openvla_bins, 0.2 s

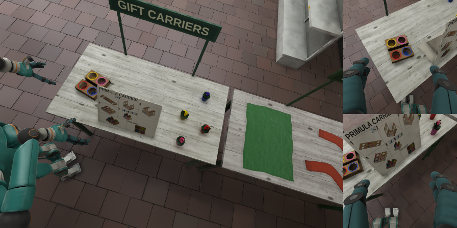R -486 90 898, 37 0 93, 58 78 -23, 126, tips 0 -75 145, 12 74 146, -12 74 147. L -727 -235 992, 37 -1 93, 60 77 -23, 126, tips 0 75 145, 12 -74 147, -12 -74 147. Base. Camera 1240, 12 -37 -92

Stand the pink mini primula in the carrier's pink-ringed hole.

128 128 128 128 128 128 255 128 128 128 128 128 128 128 128 128 128 128 128 128 128 128 255 128 128 128 128 128 128 128 128 128 133 107 133
